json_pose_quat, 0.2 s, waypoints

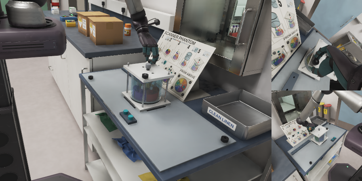R 576 128 958, 1 -5 -100, 8 -100 6, 36, tips 14 21 124, 23 72 125, 6 72 125, -10 41 63, -22 40 58. Base. Camera 48 -814 1317, 39 81 -44, 91 -41 6
{"arm": {"position": [0.576, 0.128, 0.958], "rotation": [0.028, 0.999, 0.039, 0.006], "gripper": 0.036, "thumb": [0.014, 0.021, 0.124], "index": [0.023, 0.072, 0.125], "middle": [0.006, 0.072, 0.125], "ring": [-0.010, 0.041, 0.063], "little": [-0.022, 0.040, 0.058]}, "base": [0.000, 0.000, 0.000]}

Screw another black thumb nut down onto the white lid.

{"arm": {"position": [0.577, 0.126, 0.979], "gripper": 0.037, "ring": [-0.010, 0.040, 0.066], "little": [-0.021, 0.040, 0.059]}, "base": [0.001, -0.001, 0.000]}
